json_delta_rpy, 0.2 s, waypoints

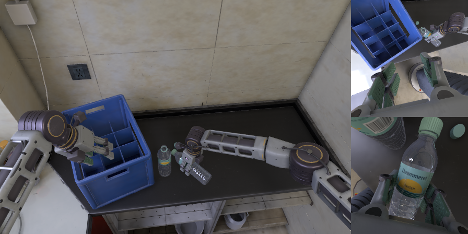R 623 112 83, 3 5 -100, 65 -76 -2, 55. L 488 443 455, 24 -31 -92, 0 -95 32, 60. Camera 55 265 1088, 66 -9 -75, -12 -99 1

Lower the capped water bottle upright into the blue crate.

{"right": {"position": {"x": 9.4, "y": -7.1, "z": 22.3}, "rotation": {"roll": 9.6, "pitch": -7.5, "yaw": 2.1}, "grip": 0.46}, "left": {"position": {"x": 18.2, "y": -67.3, "z": -43.6}, "rotation": {"roll": -10.6, "pitch": -8.2, "yaw": -0.3}}}
